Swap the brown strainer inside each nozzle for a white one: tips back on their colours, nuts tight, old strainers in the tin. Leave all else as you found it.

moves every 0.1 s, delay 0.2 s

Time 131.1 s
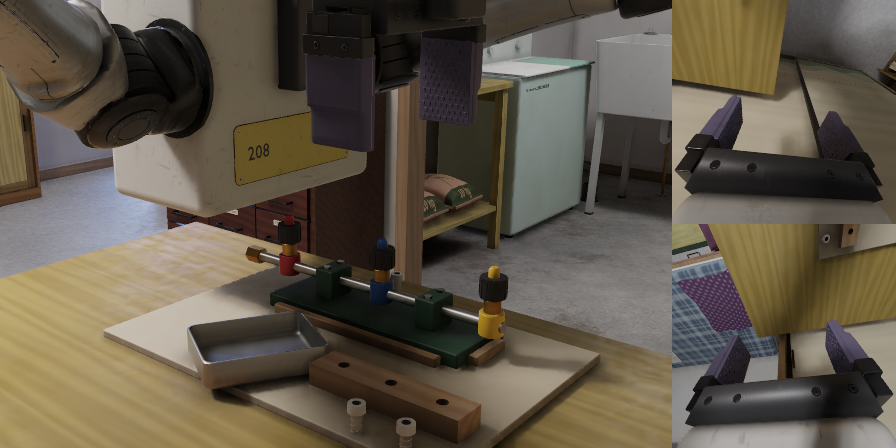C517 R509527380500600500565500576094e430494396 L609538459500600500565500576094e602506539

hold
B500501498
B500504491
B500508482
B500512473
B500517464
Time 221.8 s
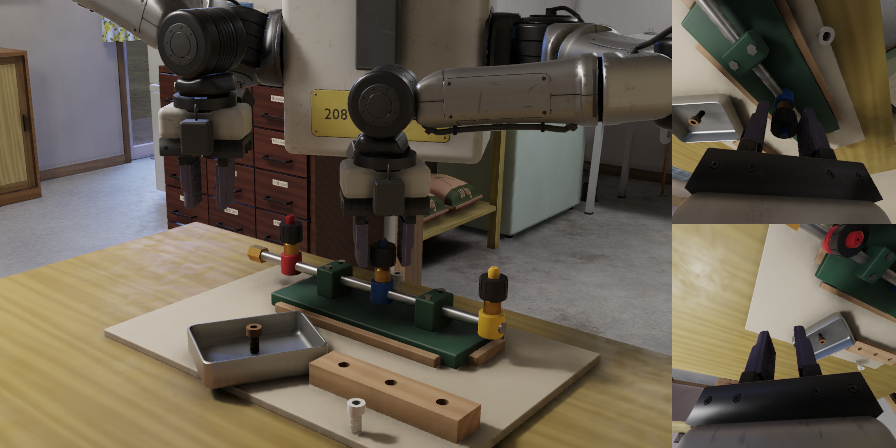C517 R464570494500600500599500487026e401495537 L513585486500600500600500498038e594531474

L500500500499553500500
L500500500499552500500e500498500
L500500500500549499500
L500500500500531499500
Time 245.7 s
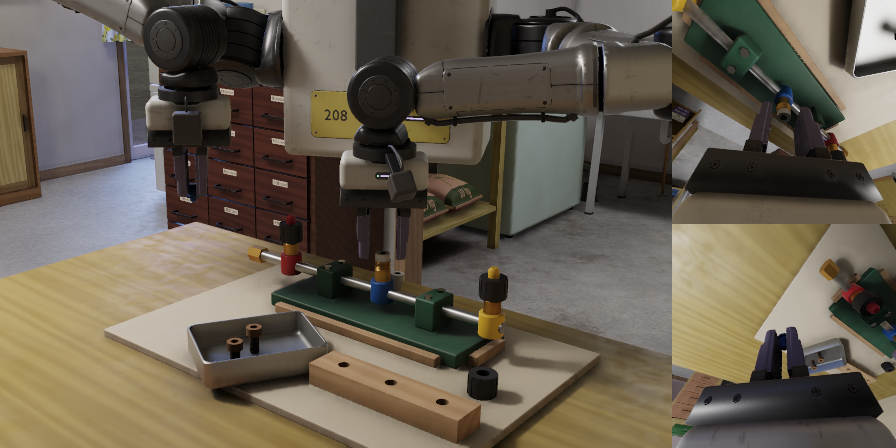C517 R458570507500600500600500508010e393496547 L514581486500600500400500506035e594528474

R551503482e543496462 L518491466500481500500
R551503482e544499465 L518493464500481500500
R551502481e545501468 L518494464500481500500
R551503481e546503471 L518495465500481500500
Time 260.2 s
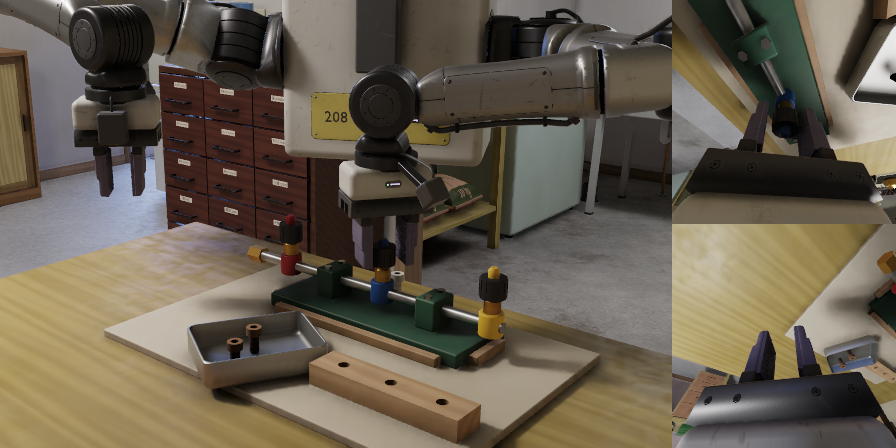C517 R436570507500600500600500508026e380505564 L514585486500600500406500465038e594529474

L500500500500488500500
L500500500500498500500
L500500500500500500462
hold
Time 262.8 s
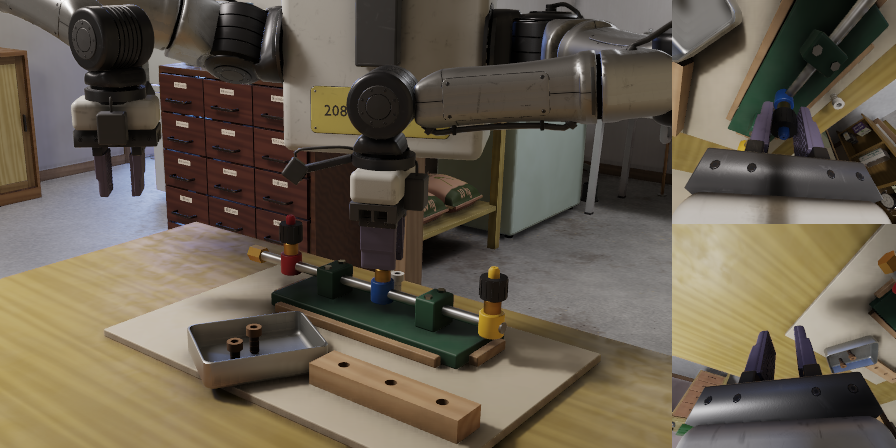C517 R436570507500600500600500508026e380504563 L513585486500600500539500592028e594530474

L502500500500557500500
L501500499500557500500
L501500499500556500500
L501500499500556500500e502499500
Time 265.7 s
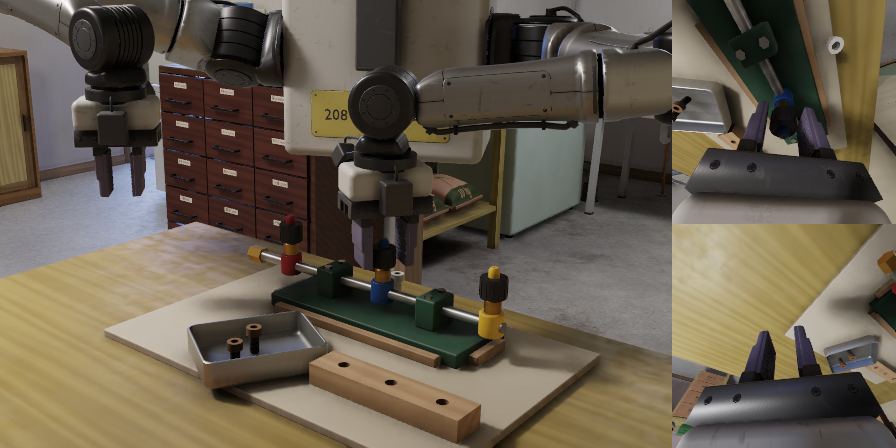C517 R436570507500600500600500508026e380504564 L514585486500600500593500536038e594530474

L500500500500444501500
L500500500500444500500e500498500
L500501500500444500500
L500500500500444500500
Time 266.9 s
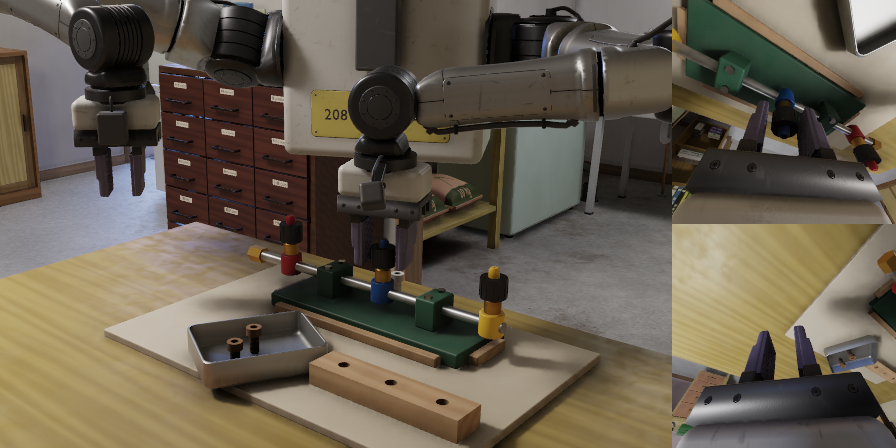C517 R436570507500600500600500508026e380504564 L514585486500600500404500526038e594529474

L500500500500444500500e501499500
L500500500500448500500
L500500500500467500500
hold
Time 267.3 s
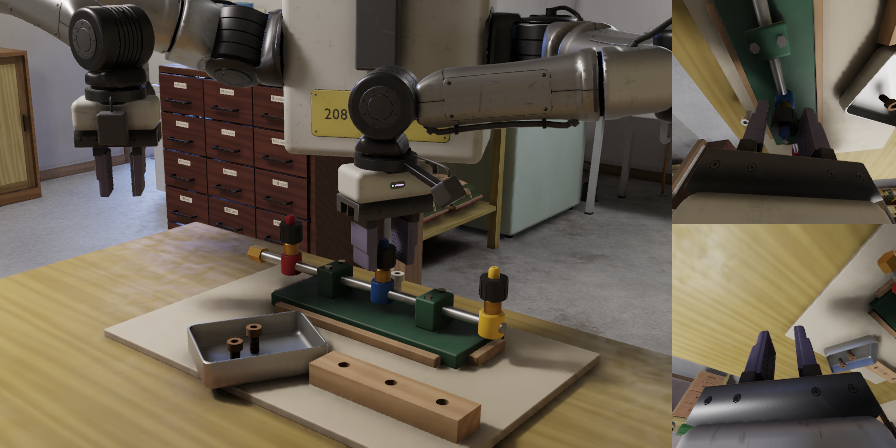C517 R436570507500600500600500508026e380504564 L514585486500600500415500447038e594529474

L500500500500498500500
L500500500500500500495
hold
hold
hold
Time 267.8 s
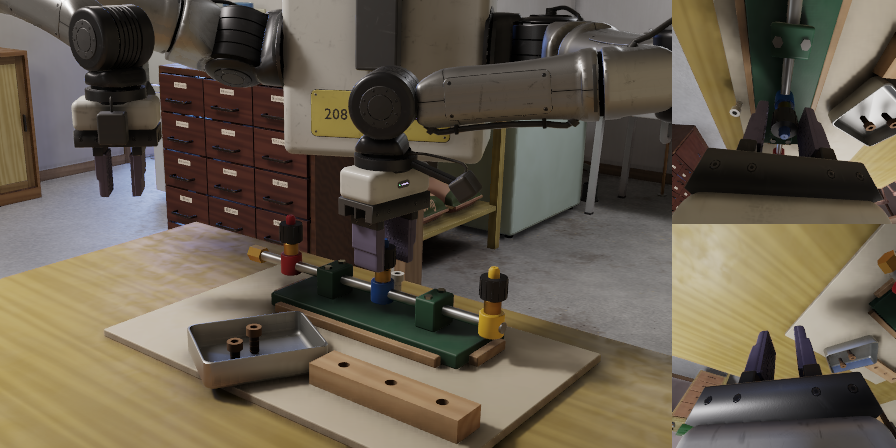C517 R436570507500600500600500508026e380504564 L514585486500600500427500431038e594529474

L500500500500500500495
hold
L500500500500500500495
hold
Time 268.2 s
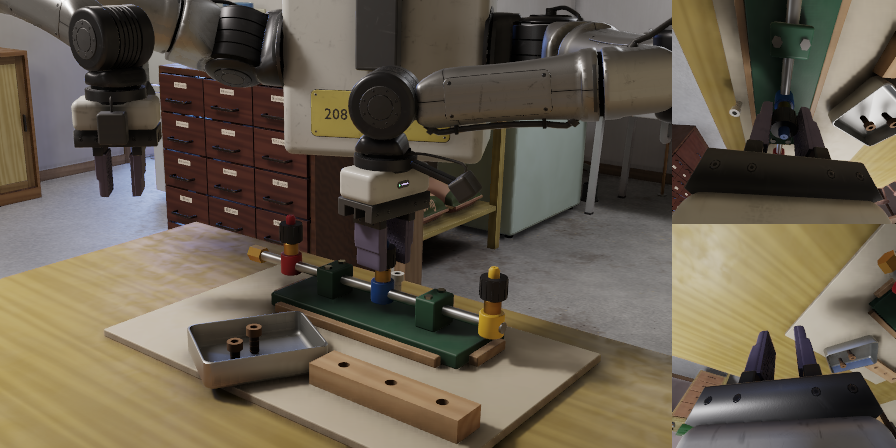C517 R436570507500600500600500508026e380504564 L514585486500600500427500431028e594529474

hold
hold
L500500500500522500500
L500500500500544500500e501498500
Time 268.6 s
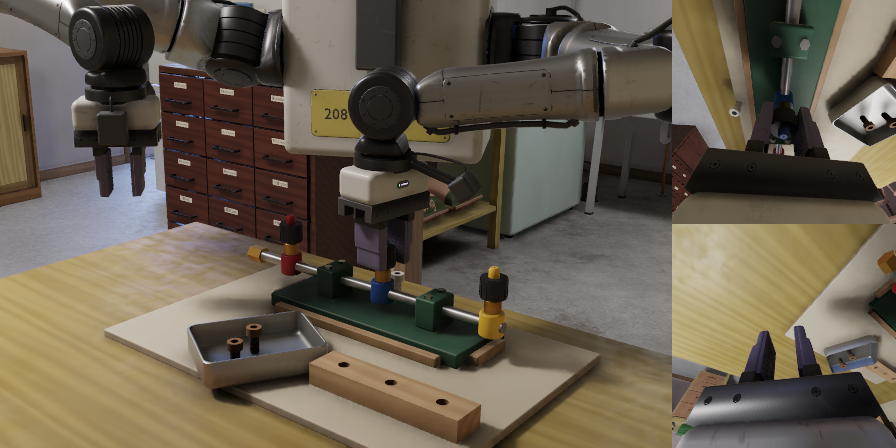C517 R436570507500600500600500508026e380504564 L514585486500600500427500431028e594529474

L500500500500551500500
L500500501500552500500
L500500501500553500500
L500500501500552500500
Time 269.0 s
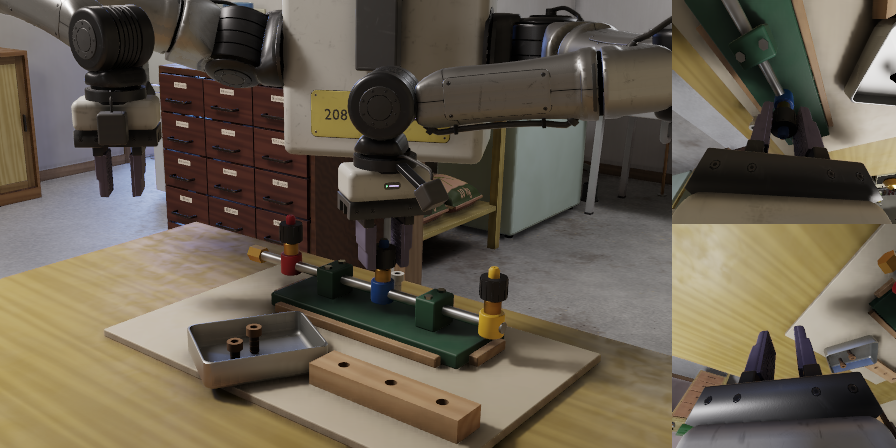C517 R436570507500600500600500508026e380504564 L514585486500600500401500485028e594529474

L501500501500552500500e501499500
L501500500500552500500
L501500500500552500500
L501500500500553500500
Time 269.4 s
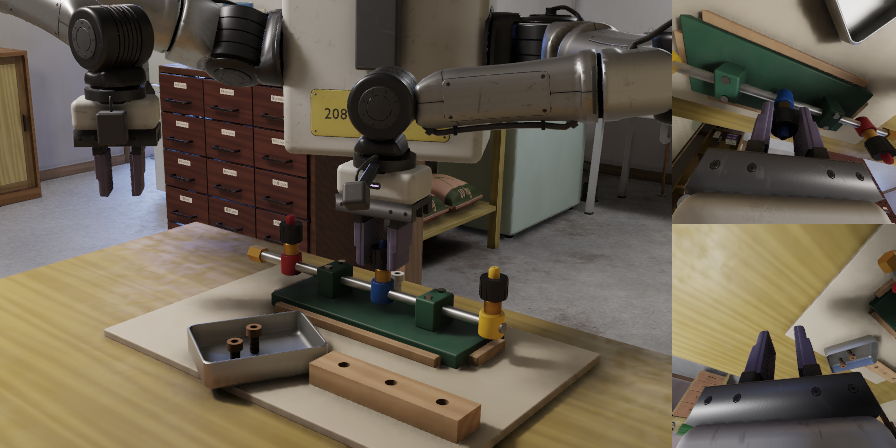C517 R436570507500600500600500508026e380504564 L514585486500600500419500559028e594530474

L501500500500553500500e501499500
L501500500500552500500
L501500500500552500500
L501500500500552500500
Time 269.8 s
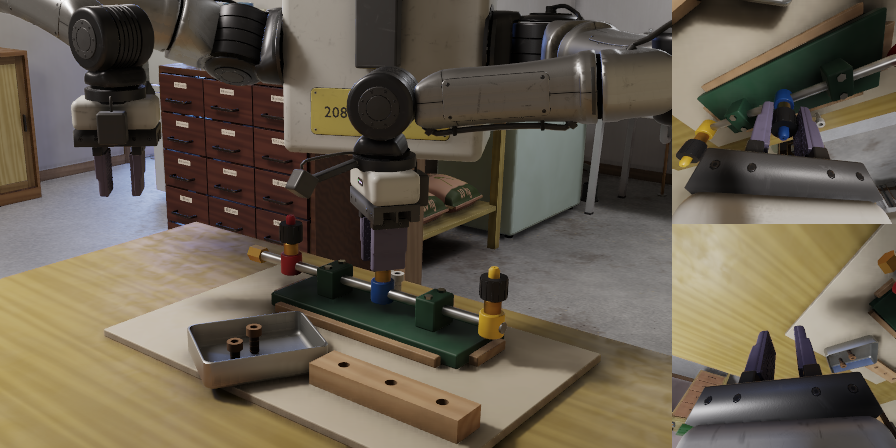C517 R436570507500600500600500508026e380504563 L514585486500600500485500599028e594530474

L501500500500553500500
L501500500500552500500e501498501
L501500500500552500500
L501500500500552500500
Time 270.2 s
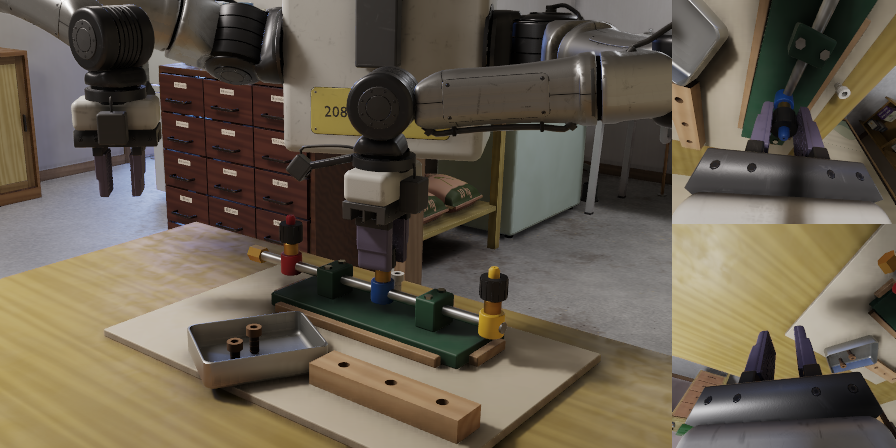C517 R436570507500600500600500508026e380504563 L514585486500600500559500581028e594530474

L501500500500552500500e500498500
L501500500500552500500
L501500500500552500500
L500500500500553500500
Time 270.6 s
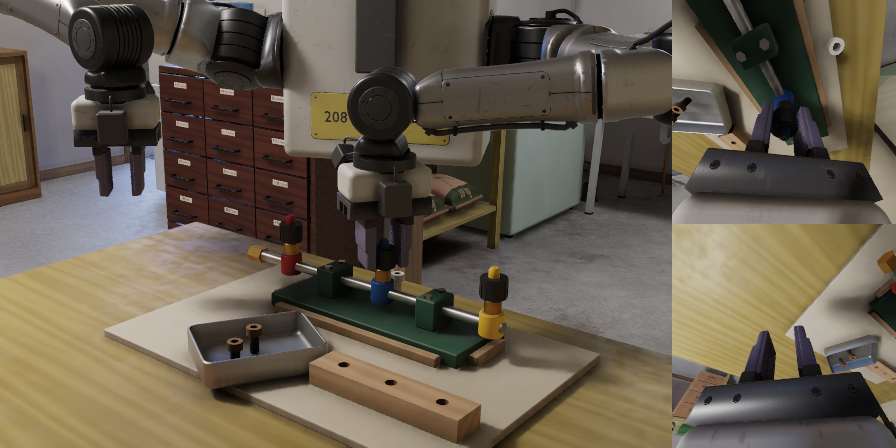C517 R436570507500600500600500508026e380505564 L514585486500600500599500517028e594530474

L500500500500553500500
L500500500500552500500e501497500
L500500500500552500500
L500500500500549500500
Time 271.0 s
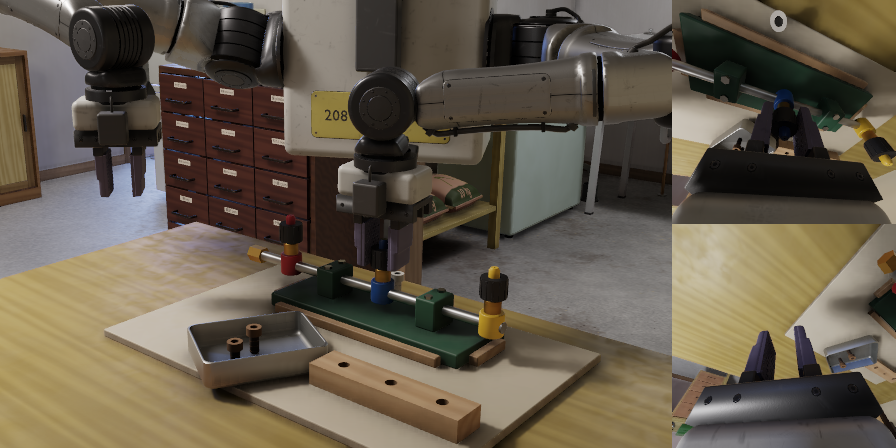C517 R436570507500600500600500508026e380505564 L514585486500600500581500442028e594531474

L500500500500531500500
L500500500500517500500
hold
hold
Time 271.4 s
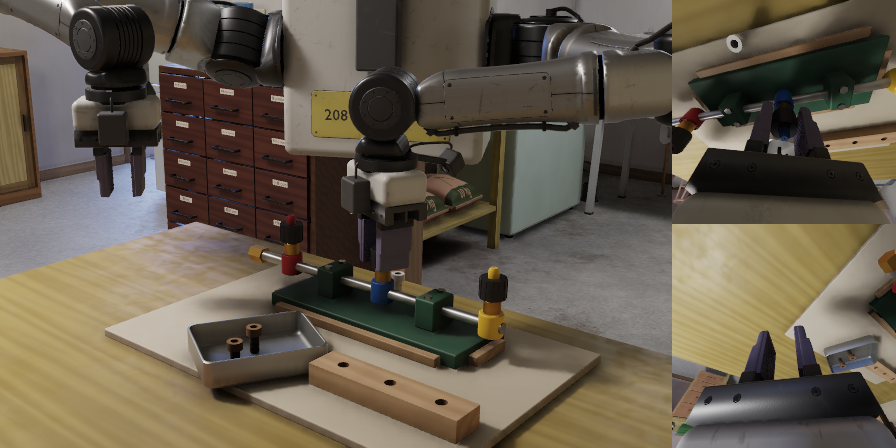C517 R436570507500600500600500508026e380505564 L514585486500600500541500409029e594530474

L499500500500503500514
hold
hold
hold
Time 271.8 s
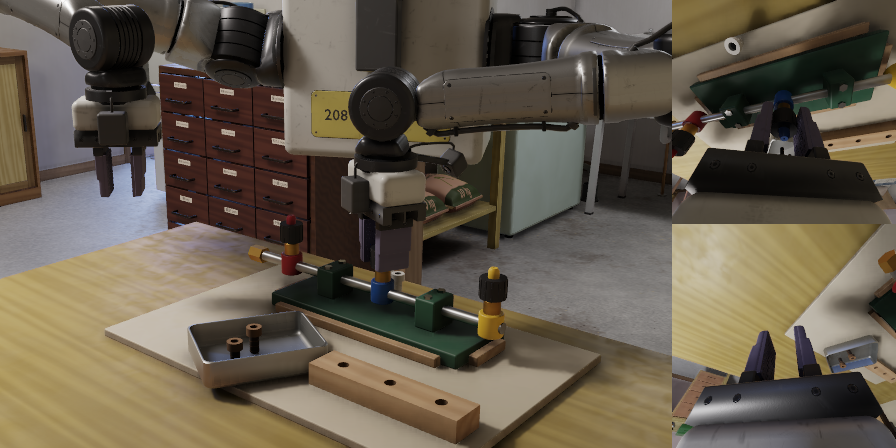C517 R436570507500600500600500508026e380505564 L514585486500600500539500408028e594530474

hold
hold
hold
hold
L500495500
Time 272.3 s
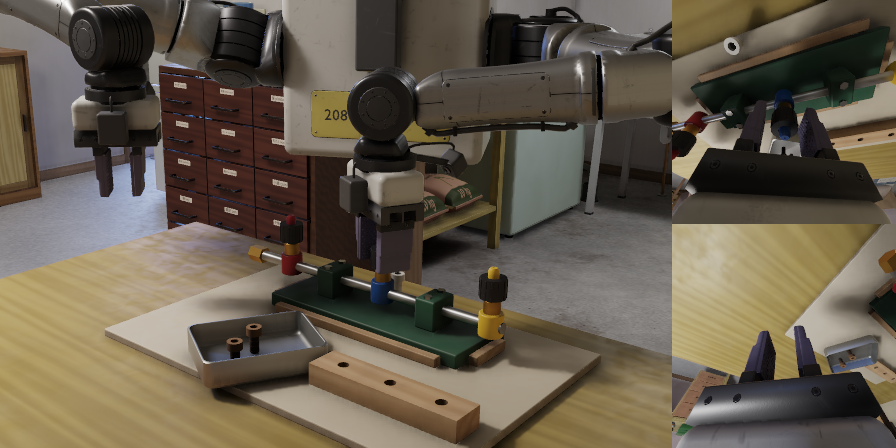C517 R436570507500600500600500508026e380505564 L514585486500600500537500407042e594530474

L500489500
L500481500
L499476501
L491477507500503500500
L482483515500507500500
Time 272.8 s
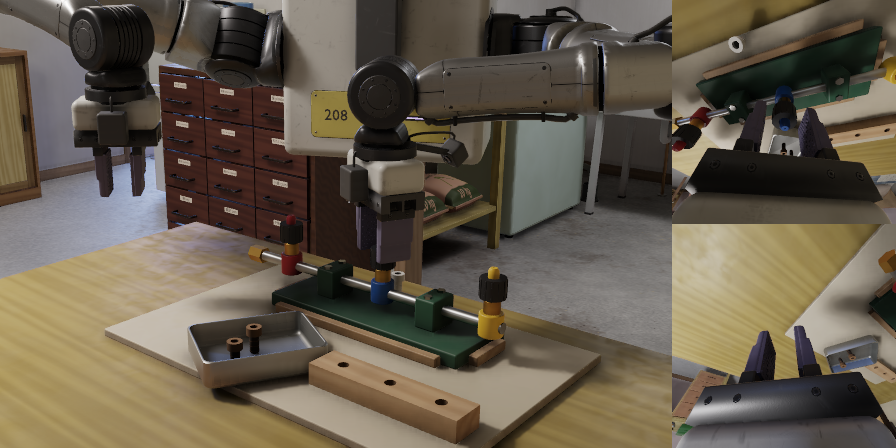C517 R436570507500600500600500508026e380505564 L514581486500600500537500407042e594528474

L471489523500511500500
L465493528500513500500e458491497
L462494531500514501500
L463496531500514501500
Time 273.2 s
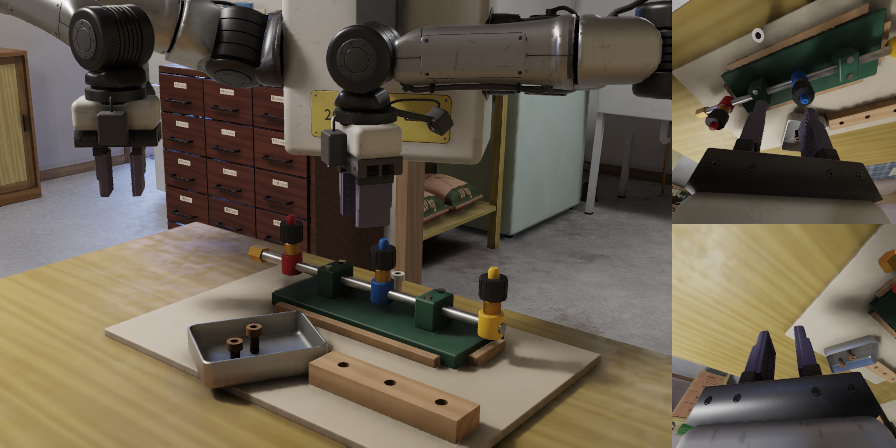C517 R436570507500600500600500508026e380505564 L507573492500600500528500404042e586524474

L466500528500512500500
L471503523500510500500
L482507514500507500500
L492509506
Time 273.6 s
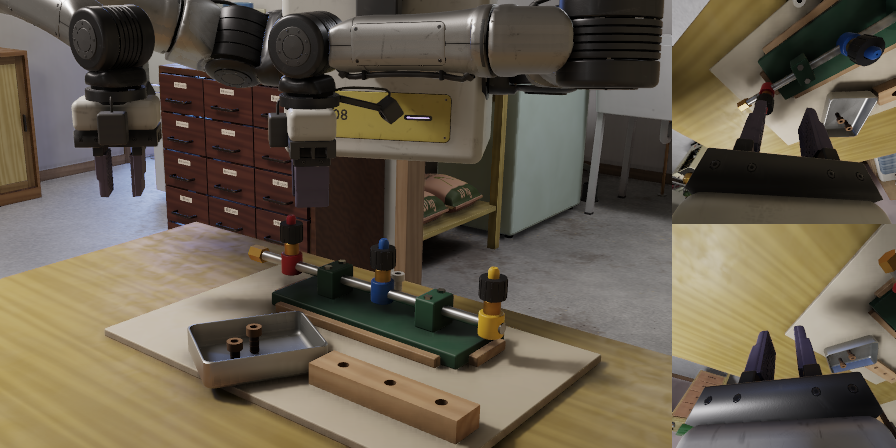C517 R436570507500600500600500508026e380504563 L491572505500600500509500400042e566522474

L498507502500501500500
hold
hold
hold
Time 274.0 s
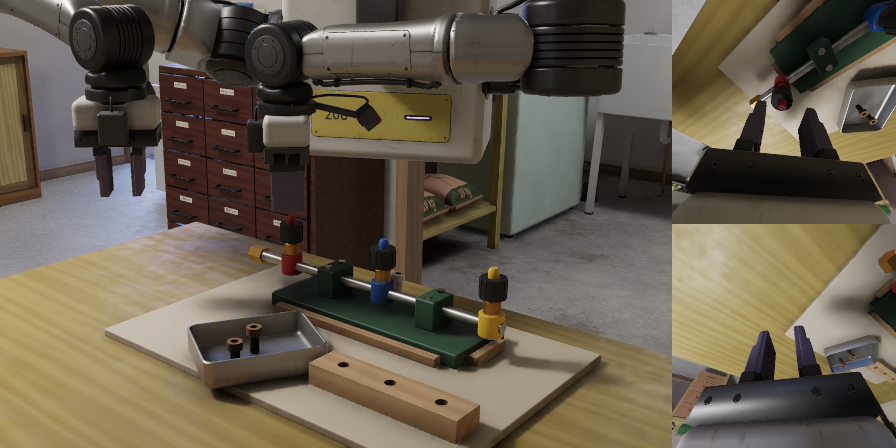C517 R436570507500600500600500508026e380504564 L486575509500600500502500400042e560523475

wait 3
L502505501500504500500
L503511503500509500500
L502518502500514500500
L500521501500516500500
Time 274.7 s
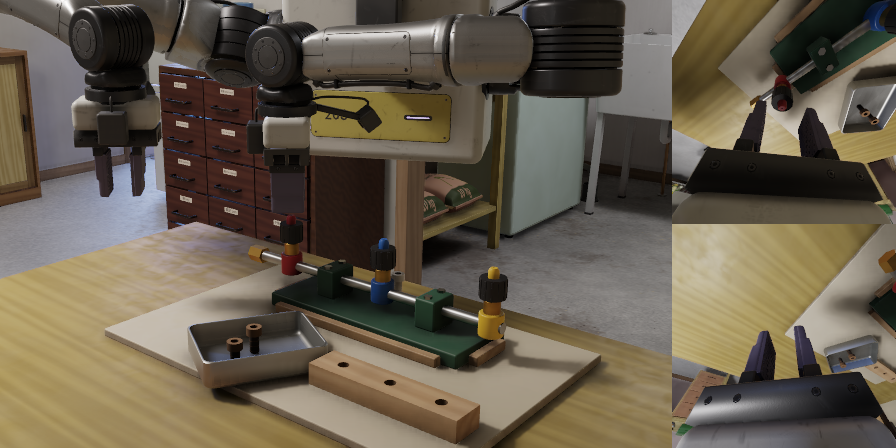C517 R436570507500600500600500508026e380504564 L486575509500600500500500400042e560524475

L500519500500514500500
L500514500500511500500
L500508500500506500500
L500503500500502500500
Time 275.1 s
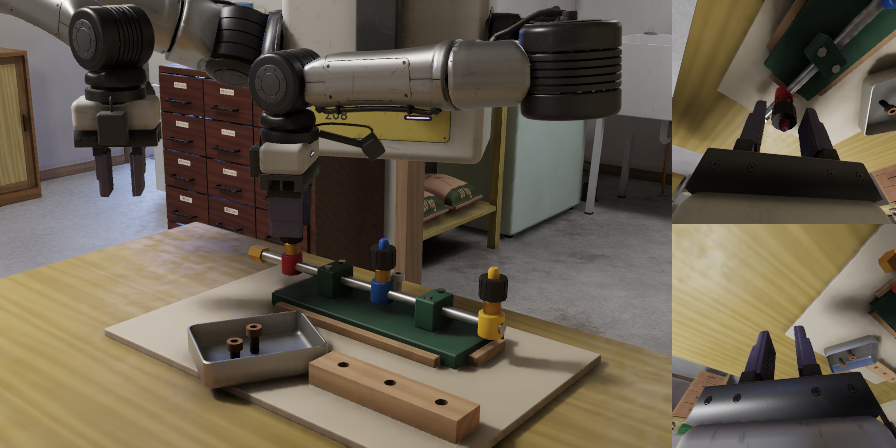C517 R436570507500600500600500508026e380504564 L486583510500600500479500402042e560529474

hold
L500499500500500500460
L500499500500500500460
L500500500500500500460
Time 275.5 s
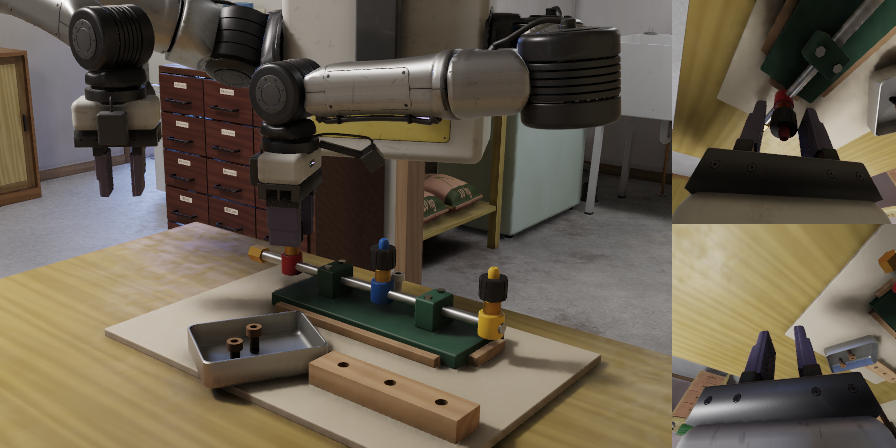C517 R436570507500600500600500508026e380504564 L487586510500600500473500404042e560531474

hold
L500500500500500500463
hold
hold
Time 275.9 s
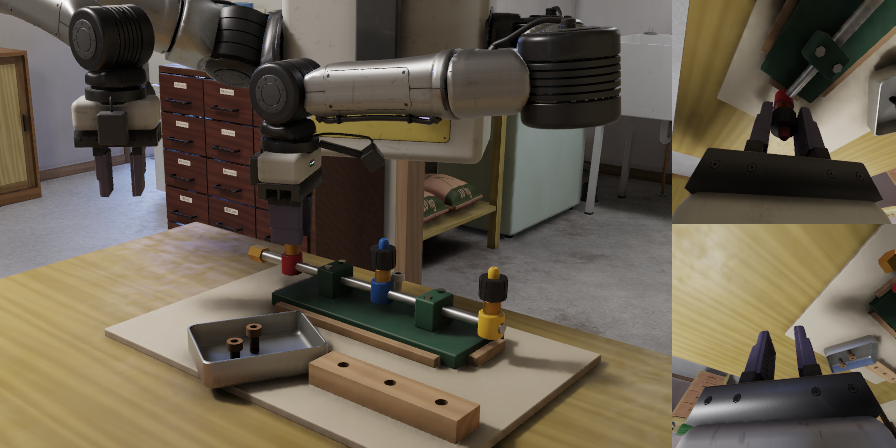C517 R436570507500600500600500508026e380504564 L487586510500600500473500404029e560531474

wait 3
L500500500500477500500e500498500
L500500500500455500500
L500500500500446500500
L500500500500445501500e501498500
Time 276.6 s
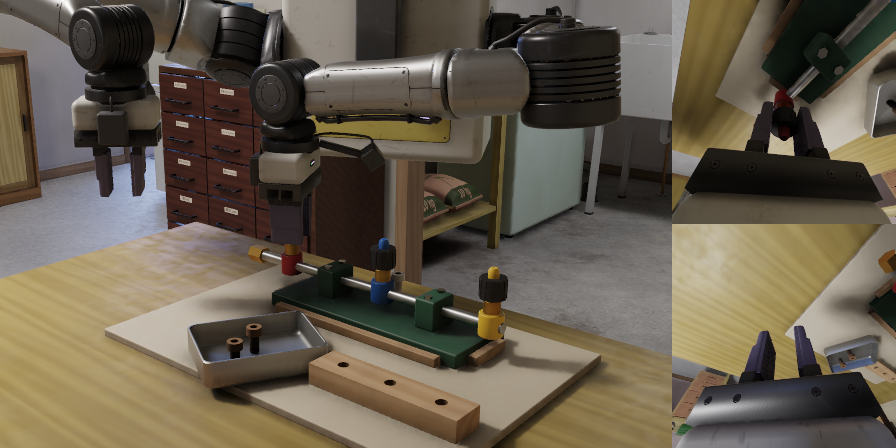C517 R436570507500600500600500508026e380504564 L487586510500600500486500401028e559530474

L500500500500445501500
L500500500500445500500
L500500500500445500500
L500500500500445501500
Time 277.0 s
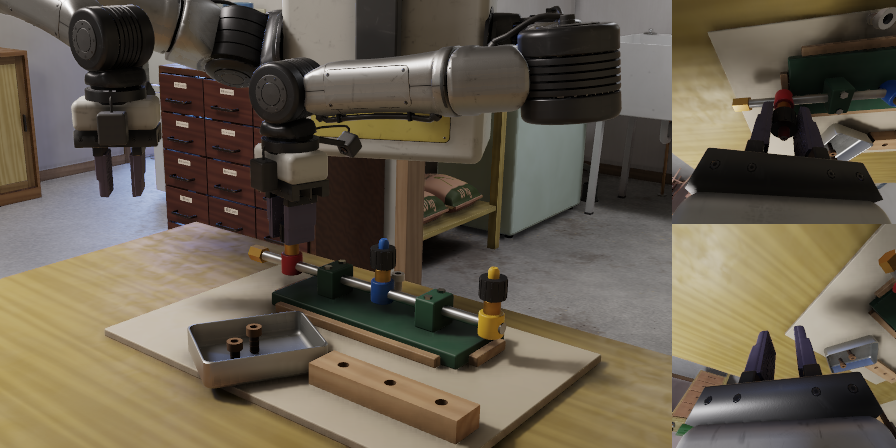C517 R436570507500600500600500508026e380504564 L487585510500600500562500422028e559530474

L500500500500445500500e501495500
L500500500500445500500
L500500500500445500500
L500500500500446500500
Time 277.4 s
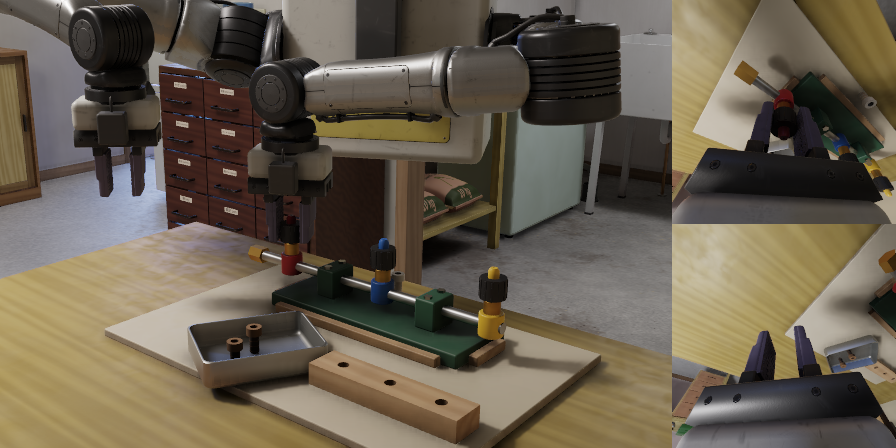C517 R436570507500600500600500508026e380505564 L486585510500600500600500492028e559529474

L500500500500445500500
L500500500500445500500
L500500500500445500500
L500500500500445500500
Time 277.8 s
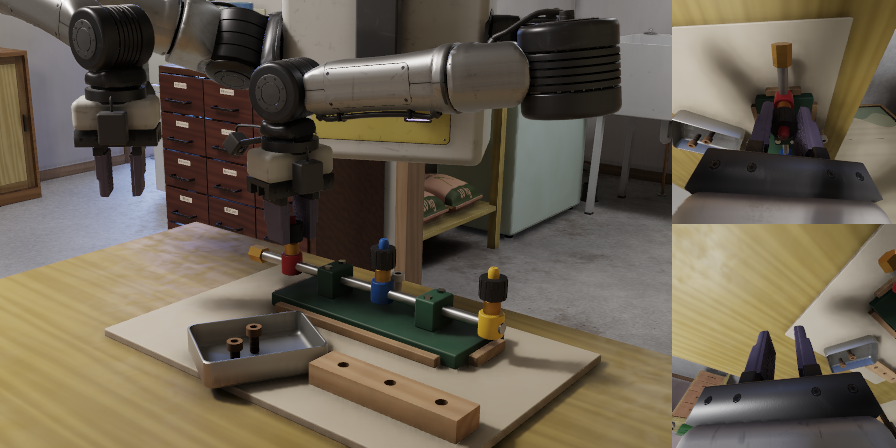C517 R436570507500600500600500508026e380505564 L486585510500600500574500567028e559529474

L500500500500445500500
L500500500500446500500
L501500500500446500500e501494500
L501500500500445500500
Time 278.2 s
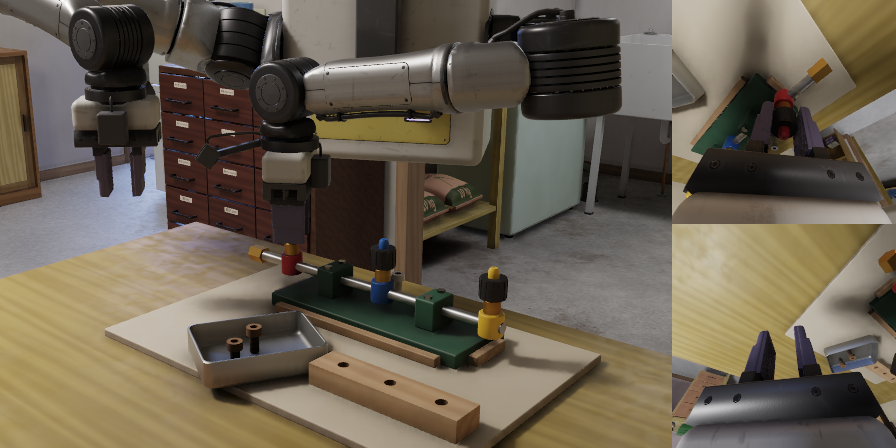C517 R436570507500600500600500508026e380505564 L486585510500600500502500600028e559529474

L500500500500445500500
L500500500500445500500
L500500500500445500500
L500500500500445500500
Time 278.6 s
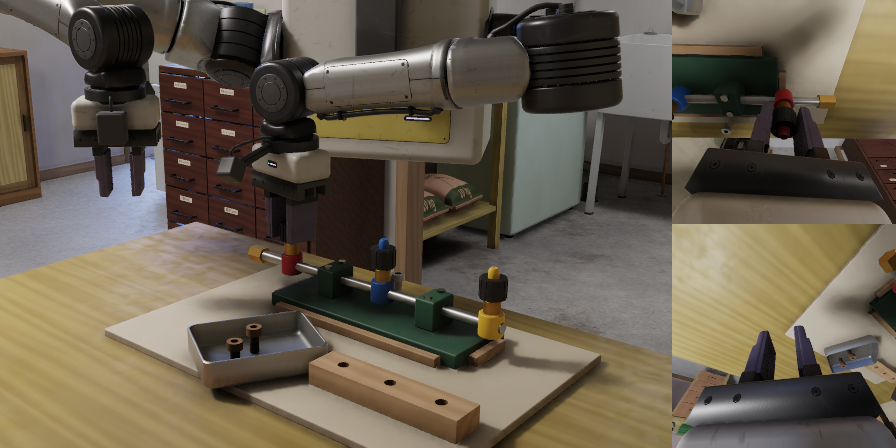C517 R436570507500600500600500508026e380505564 L486585510500600500429500570028e559527474

L500500500500445500500
L500500500500446500500
L500500500500445500500e501494500
L500500500500449500510
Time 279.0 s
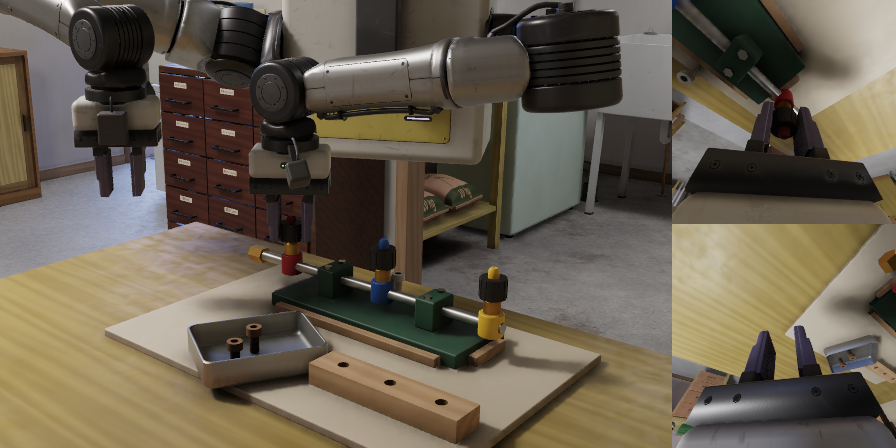C517 R436570507500600500600500508026e380505564 L486585510500600500400500496028e559527475

L500500500500468500500
L500500500500488500500
hold
hold
